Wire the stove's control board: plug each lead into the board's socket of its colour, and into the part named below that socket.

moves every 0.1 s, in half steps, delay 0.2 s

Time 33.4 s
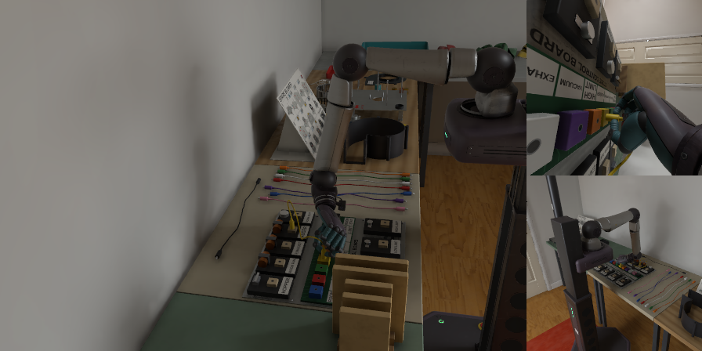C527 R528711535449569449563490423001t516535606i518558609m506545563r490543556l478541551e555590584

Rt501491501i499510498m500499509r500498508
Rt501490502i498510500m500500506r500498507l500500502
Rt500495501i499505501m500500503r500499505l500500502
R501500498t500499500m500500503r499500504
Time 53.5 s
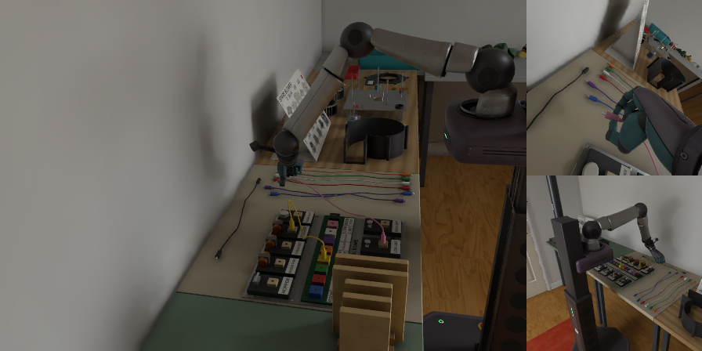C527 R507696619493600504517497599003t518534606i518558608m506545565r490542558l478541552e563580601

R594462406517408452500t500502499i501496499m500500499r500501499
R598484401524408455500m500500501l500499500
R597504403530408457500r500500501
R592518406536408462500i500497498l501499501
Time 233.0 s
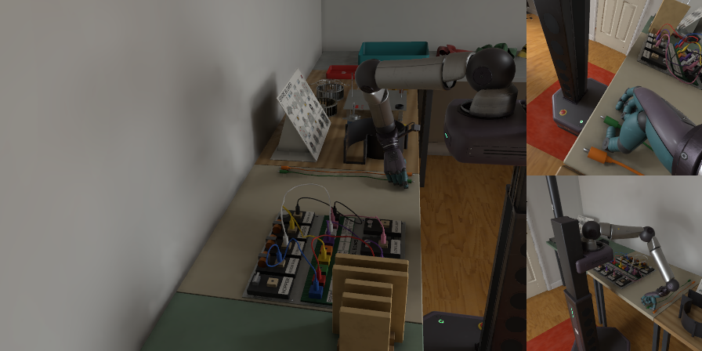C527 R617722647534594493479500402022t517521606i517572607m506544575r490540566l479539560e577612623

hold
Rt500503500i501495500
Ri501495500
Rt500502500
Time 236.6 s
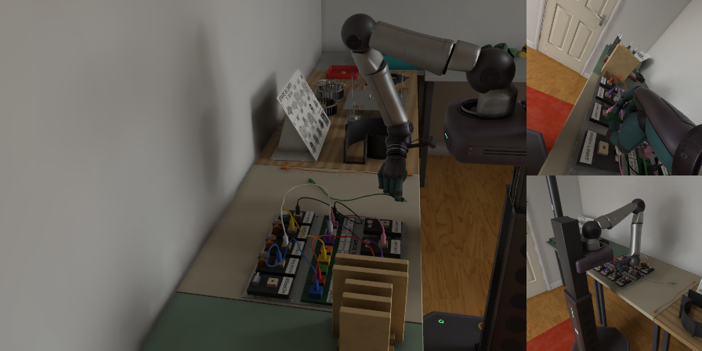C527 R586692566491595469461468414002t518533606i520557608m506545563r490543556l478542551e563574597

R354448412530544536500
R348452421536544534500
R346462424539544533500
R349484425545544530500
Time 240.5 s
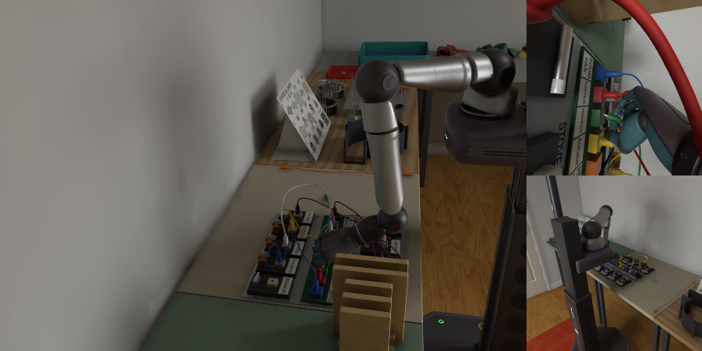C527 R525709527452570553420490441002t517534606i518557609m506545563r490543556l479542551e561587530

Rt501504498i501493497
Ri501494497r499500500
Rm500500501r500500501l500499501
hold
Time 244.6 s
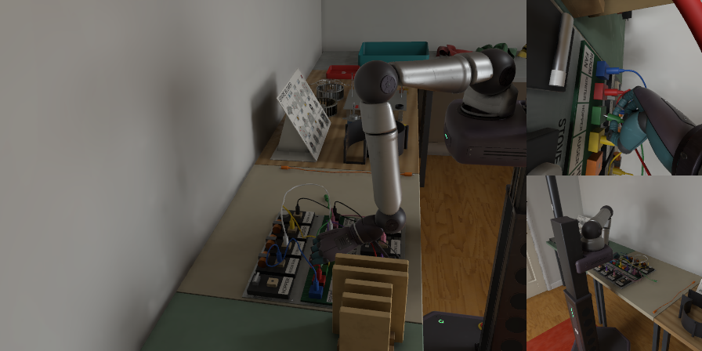C527 R524710528451569553420490440002t516534606i518557609m506545564r490543556l478542551e560588530

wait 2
R506500499
R507500494
R510498489
R511498487
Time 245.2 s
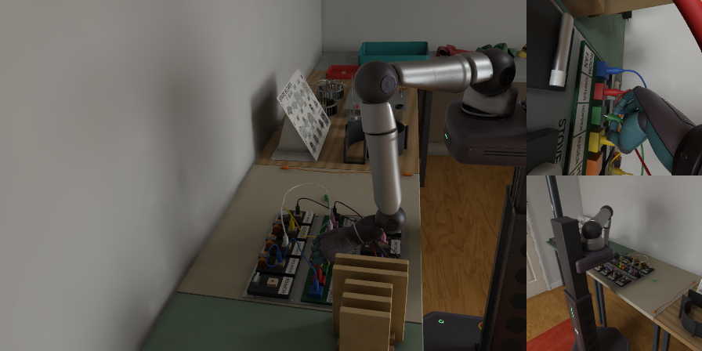C527 R524710528451569553420490440002t516534606i518557609m506545563r490543556l478542551e560588530

R512500489
hold
hold
hold
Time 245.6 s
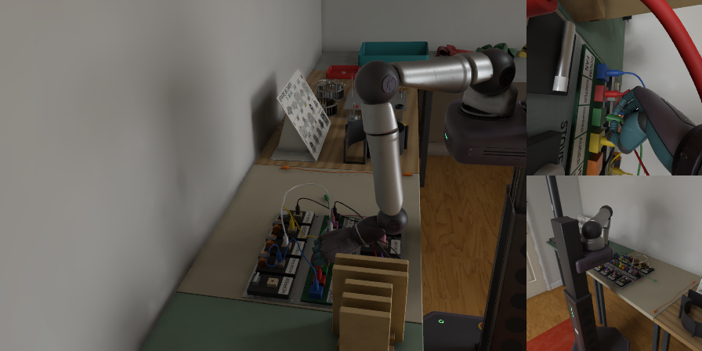C527 R525710527451569553420490440002t516534606i518557609m506545563r490543556l478542551e561588529

hold
R507500494
R508500492
hold
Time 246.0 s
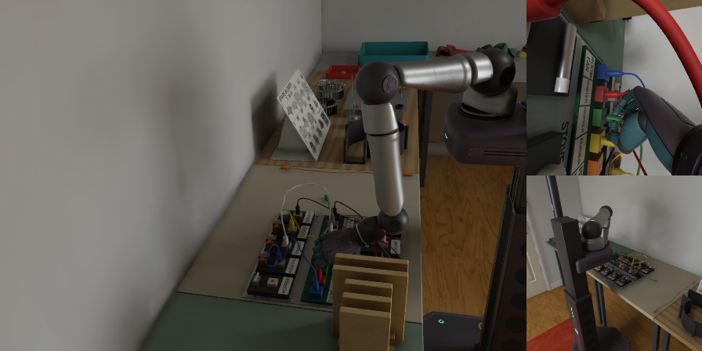C527 R525710527451569553420490441002t516534606i518557609m506545563r490543556l478542551e561588529

R508502492
hold
hold
hold
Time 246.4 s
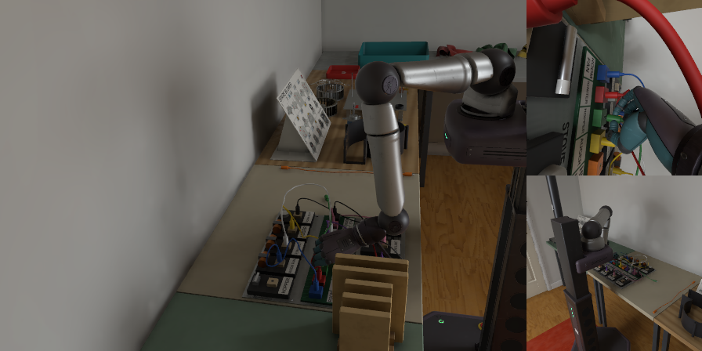C527 R525710527451569554420490441002t516534606i518557609m506545563r490543556l478542551e561588529

Rt503511494i503488493
Rt504519489i505480487m500500501r500500501l501499501
R507502494t505527482i506474479
R507504494t505527481l501500500
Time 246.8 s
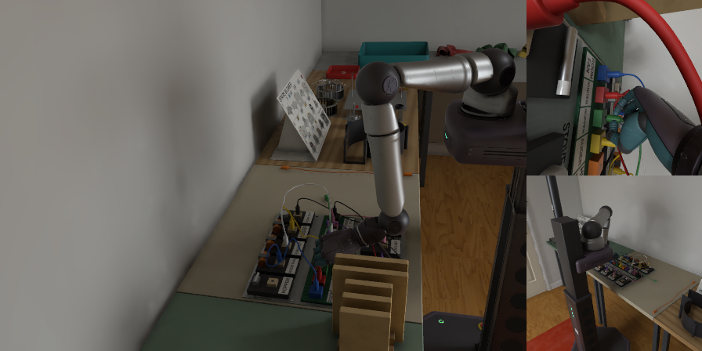C527 R526710527452569554420490441002t516534606i518557609m506545563r490543556l478542551e561588529

R507512494i507474478r500501499
R507520494m500500499
R507524494502498501500t506527480i507473477
R507524496505498503500
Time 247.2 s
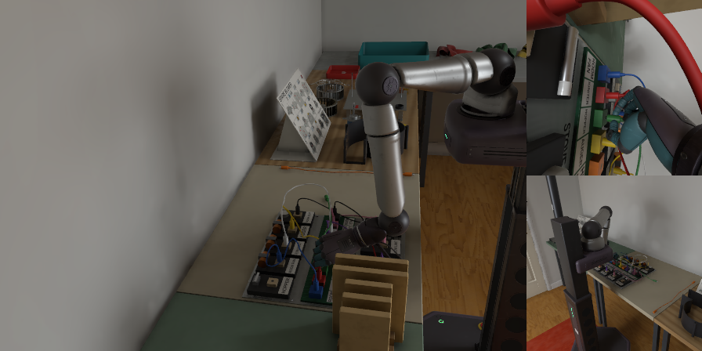C527 R525711526451569553420489441001t516534607i518557609m506545564r490543557l478542551e561589529

R507524496501498498500
R505522497496498491500
R505522497498498492500
R507518496505498497500
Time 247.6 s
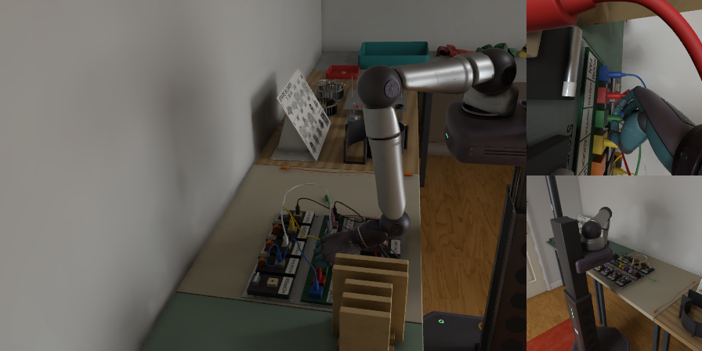C527 R526711526450569553420488441001t515535606i518557609m507545563r490543556l478542551e561591528

R507514496
R507510496
R507506496
R507504494
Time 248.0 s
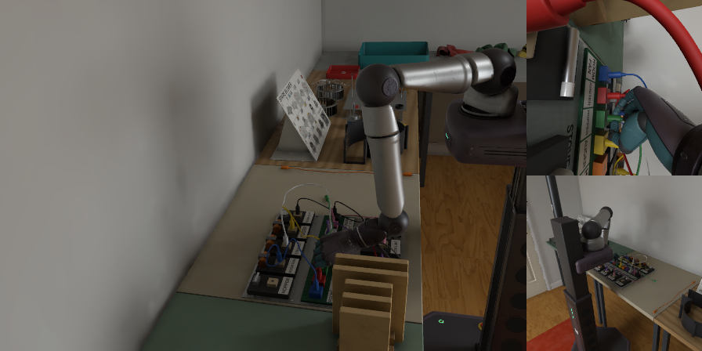C527 R526711526451570552420488441001t515535607i518557609m507545563r490543556l478542551e561590529

hold
hold
R503502497504498499500
R502502500501498498500
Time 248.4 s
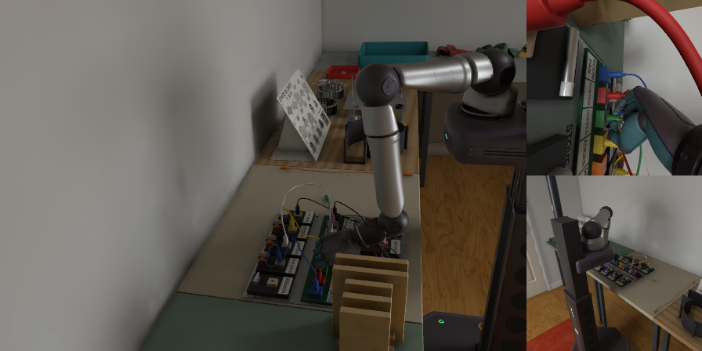C527 R526711526452570552420488441001t516535607i518557609m507545563r490543556l478542551e561589529

R502506501
R502512500
R502516500
R504518499
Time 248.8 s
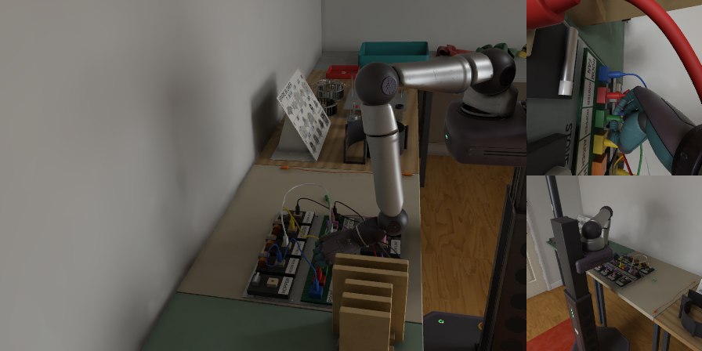C527 R526711527452571551420489441001t516535607i518557609m507545563r490543556l478542551e561589530

R504520499506500499500
R504518499506500500500
R504518499503500497500
R502516500499500494500
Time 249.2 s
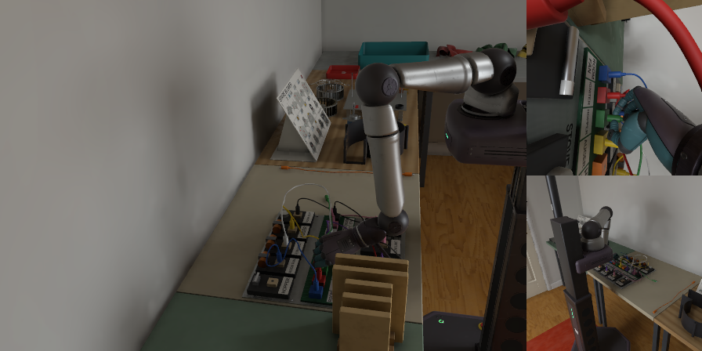C527 R525711527451571551420488441001t515535607i518557609m507545563r490543556l478542551e561590530

R502512500500498494500
R504508499505498497500
R504504499
R504502499506500500500
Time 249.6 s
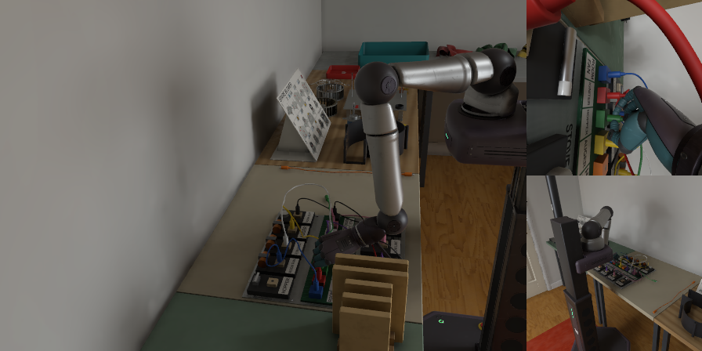C527 R525712527452572550420488441001t515535607i518557609m507545563r490543556l478542551e560589530

hold
hold
hold
Rt505525483i506475480m500500501r500499500
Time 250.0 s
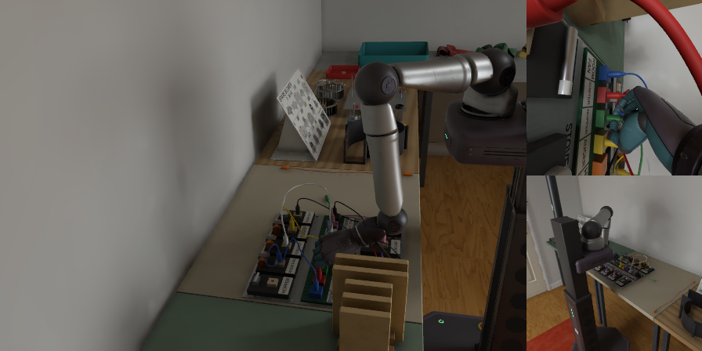C527 R525711527452572551420489441001t516535607i518557609m507545563r490543556l478542551e560589530

R504500499t503515492i503486489m500499505r500499502l500500502
Rt502501498i501501497m500501507r500499505l501497505
R504500499t501495501i499507499m500499510r500498506l501498505
R504498499t501494501i499508499r500499504l500499503
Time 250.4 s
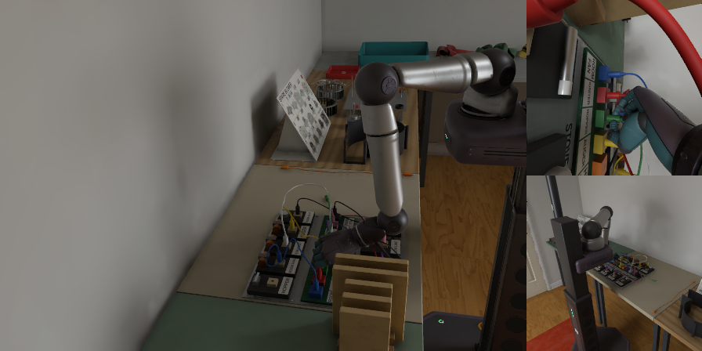C527 R525711527452571551420489441001t517534607i519557609m507544566r490542557l478542552e560589530

R504496499t501494501i499507499r500499503l500500502
R502494500t500498499i499505499m499500503r500500504l500500502
R500494500t500501499i499504500r500500503
R500494500l500500502
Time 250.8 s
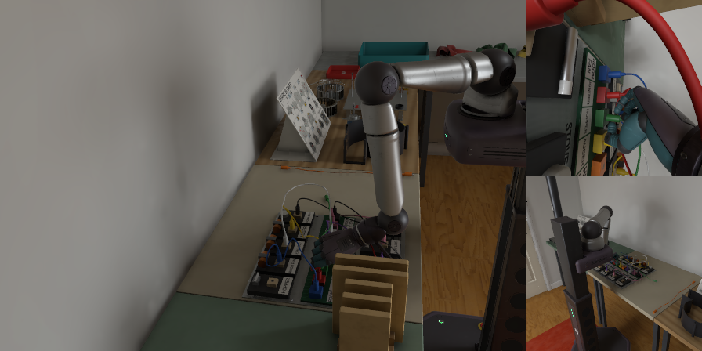C527 R526711527452571552420489441010t518528608i518564607m507543573r490541563l478540557e561588530

Rm500501502r500499501
Ri499500500
Ri500499500
hold
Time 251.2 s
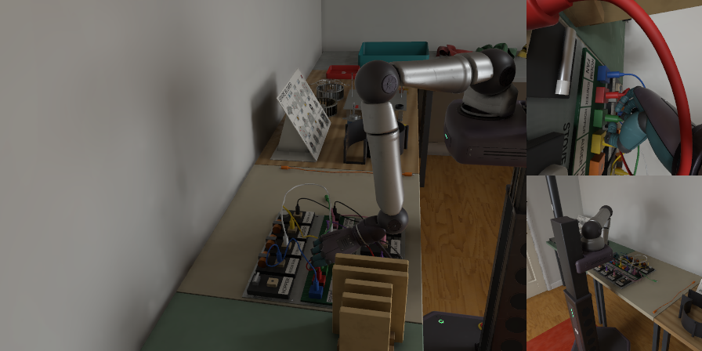C527 R526710527452571552420490441011t518530607i517567607m506543575r490540566l478539559e561588529

Rt500504499i500496500m501500500
Ri501495500m500500499
R500500502t500503500
Ri501495500
Rt500496500i500495500
